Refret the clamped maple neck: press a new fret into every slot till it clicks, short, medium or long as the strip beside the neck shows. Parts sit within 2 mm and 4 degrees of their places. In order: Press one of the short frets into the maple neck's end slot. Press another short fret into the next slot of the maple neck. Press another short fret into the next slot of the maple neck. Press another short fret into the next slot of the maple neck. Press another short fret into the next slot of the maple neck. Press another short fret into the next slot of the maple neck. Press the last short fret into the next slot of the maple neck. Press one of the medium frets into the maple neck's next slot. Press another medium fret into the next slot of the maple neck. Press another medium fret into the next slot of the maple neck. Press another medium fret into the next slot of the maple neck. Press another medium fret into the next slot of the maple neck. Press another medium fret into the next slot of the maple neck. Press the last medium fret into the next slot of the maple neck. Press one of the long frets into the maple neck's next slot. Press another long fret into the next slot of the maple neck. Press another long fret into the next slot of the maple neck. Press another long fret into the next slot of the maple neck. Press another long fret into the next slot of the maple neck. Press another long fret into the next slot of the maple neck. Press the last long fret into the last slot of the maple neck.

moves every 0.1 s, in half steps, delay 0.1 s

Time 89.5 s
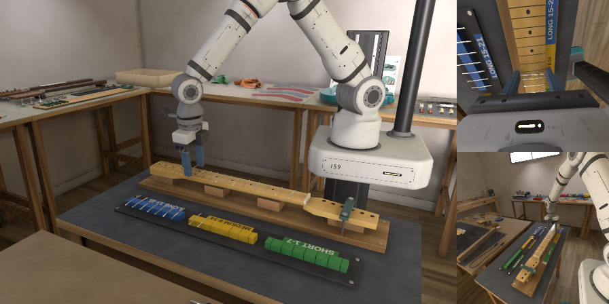C521 R477598470505600508544491589054e536474487

R500504500
hold
hold
hold
hold
R501500504499500501500
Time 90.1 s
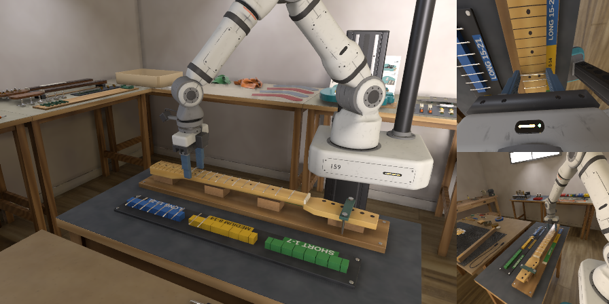C521 R477600470504600509545490589054e536474486

R503502506496500501500
R503504506489500505500
R500506503486500508500
R500508500489500505500
R501508499
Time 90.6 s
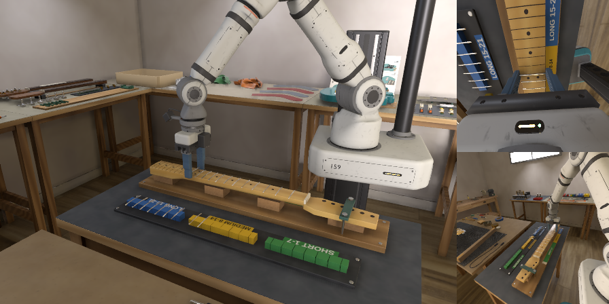C521 R477601471500600501545499589054e537473488

R501514499
R499514499
R500516500
R500514500
R500506500
R500498500
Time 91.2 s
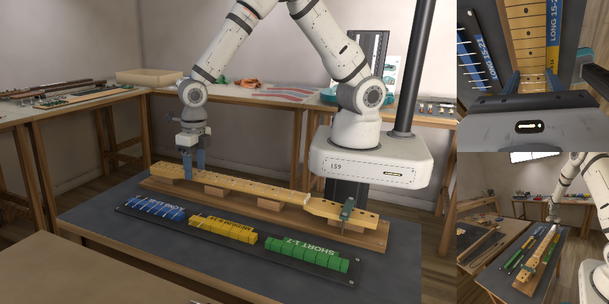C521 R477602470500600500545500589054e536473489

R500494500
R500492500
hold
hold
R500492500499500501512
hold
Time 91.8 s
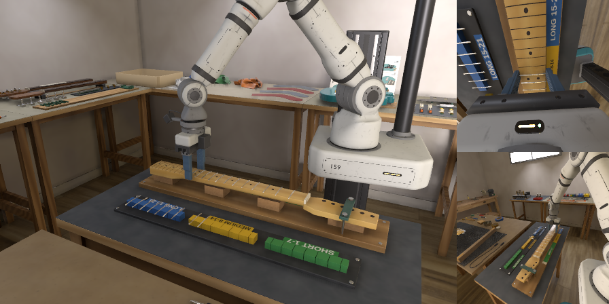C521 R477602470501600500545500589054e536473489

hold
hold
R501492499
R503474497
R506464477
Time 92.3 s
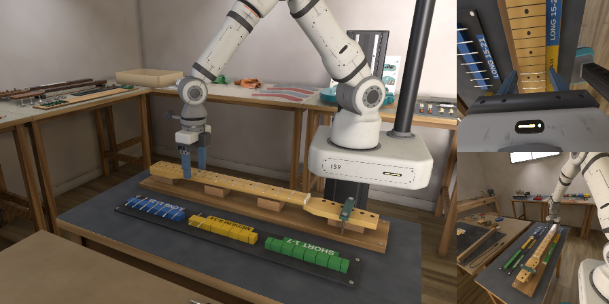C521 R477600470500600500545500589066e537473489

R512470444
R518482415
R523494403
R524502404
R521508404
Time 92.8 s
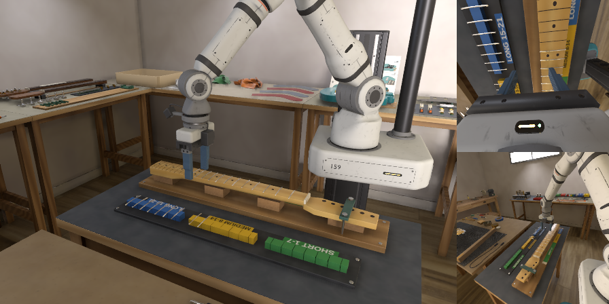C521 R481594454500600500545500589066e542471483

R521512404
R523518406
R523528408
R520538414
R515550429
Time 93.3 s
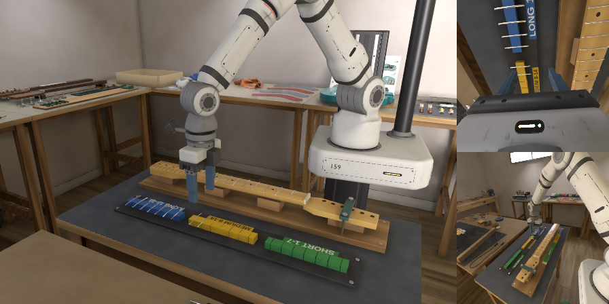C521 R486599430500600500545500589066e542476470

R511558453
R506552477
R502536493
R500518500
R500510500
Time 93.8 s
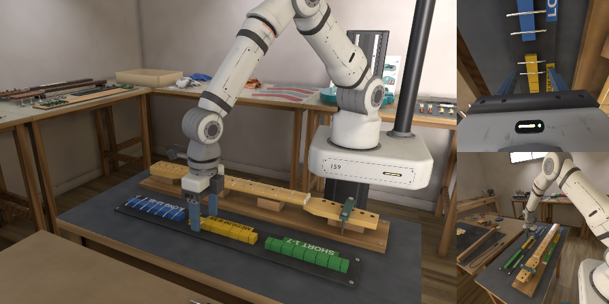C521 R488611422500600500545500589066e539484461

hold
hold
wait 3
R499500501500500500481
hold
hold
